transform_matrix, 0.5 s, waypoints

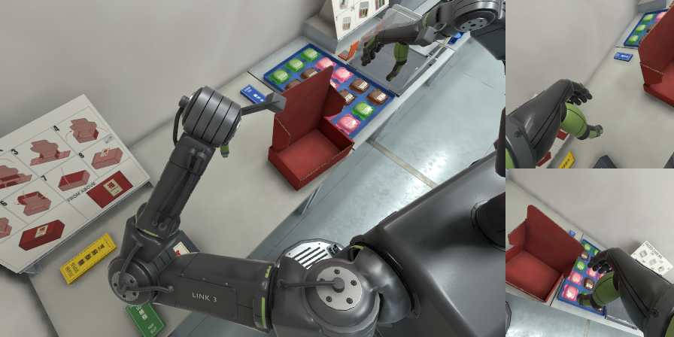R 420 -228 1133, -1 0 -100, 98 17 -1, 60, tips 15 9 124, 21 84 125, 4 85 125, -12 85 122, -28 87 109. L 419 229 1130, 0 -1 -100, -98 18 0, 60, tips 15 -9 125, 21 -84 125, 4 -85 125, -13 -85 122, -27 -87 109. Base. Camera 93 329 1597, 42 -24 -87, -49 -87 0
right matrix: -0.175 0.985 -0.006 0.420 0.985 0.175 -0.003 -0.228 -0.002 -0.006 -1.000 1.133; gripper: 0.060; thumb: 0.015 0.009 0.124; index: 0.021 0.084 0.125; middle: 0.004 0.085 0.125; ring: -0.012 0.085 0.122; little: -0.028 0.087 0.109
left matrix: -0.181 -0.983 0.000 0.419 -0.983 0.181 -0.012 0.229 0.011 -0.003 -1.000 1.130; gripper: 0.060; thumb: 0.015 -0.009 0.125; index: 0.021 -0.084 0.125; middle: 0.004 -0.085 0.125; ring: -0.013 -0.085 0.122; little: -0.027 -0.087 0.109
base: 0.000 0.000 0.000

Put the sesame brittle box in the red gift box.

right matrix: -0.174 0.985 -0.004 0.417 0.985 0.174 -0.002 -0.229 -0.002 -0.004 -1.000 1.133; gripper: 0.061; middle: 0.004 0.084 0.126; little: -0.027 0.087 0.109
left matrix: -0.012 -1.000 0.025 0.430 -1.000 0.011 -0.010 0.399 0.010 -0.025 -1.000 1.034; gripper: 0.073; thumb: 0.015 -0.002 0.125; index: 0.021 -0.092 0.126; middle: 0.004 -0.092 0.125; ring: -0.013 -0.092 0.122; little: -0.027 -0.093 0.108
